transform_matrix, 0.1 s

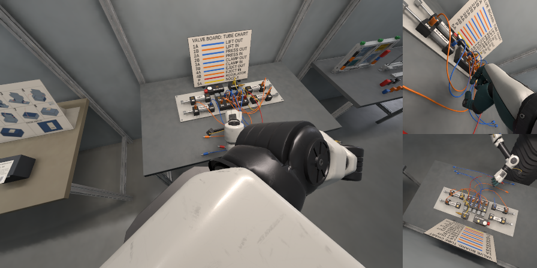R 216 -463 91, -3 -39 -92, 72 -65 25, 10, tips 18 29 107, 18 65 108, 6 44 75, -10 40 66, -21 39 59. Base. Head -45 60. Camera 37 -53 695, 35 -35 -87, -71 -71 0
matrix: 0.694 0.719 -0.032 0.216 0.654 -0.648 -0.389 -0.463 -0.301 0.249 -0.921 0.091; gripper: 0.010; thumb: 0.018 0.029 0.107; index: 0.018 0.065 0.108; middle: 0.006 0.044 0.075; ring: -0.010 0.040 0.066; little: -0.021 0.039 0.059
base: 0.000 0.000 0.000
head: -0.784 1.047

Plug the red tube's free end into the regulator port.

matrix: 0.708 0.700 0.090 0.202 0.696 -0.671 -0.257 -0.431 -0.120 0.245 -0.962 0.078
base: 0.000 0.000 -0.001
